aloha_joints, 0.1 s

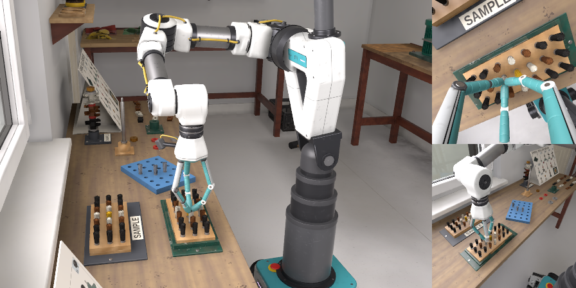R joints 105 6 -108 96 -85 72 59, 428 127 70, 0 0 -100, -87 -49 0, 1, tips 0 -7 200, 7 4 198, -5 4 197. Torso joints 245. Base. Camera 690 1234 700, -26 -89 -37, -96 27 2
[1.827, 0.105, -1.885, 1.672, -1.483, 1.264, 1.025, 0.01, 0.000, -0.007, 0.200, 0.007, 0.004, 0.198, -0.005, 0.004, 0.197, 0.245, 0.000, 0.000, 0.000]

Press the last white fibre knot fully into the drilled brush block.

[1.803, 0.095, -1.909, 1.656, -1.505, 1.239, 1.025, 0.01, 0.000, -0.007, 0.199, 0.006, 0.003, 0.198, -0.004, 0.004, 0.197, 0.245, 0.000, 0.000, 0.000]
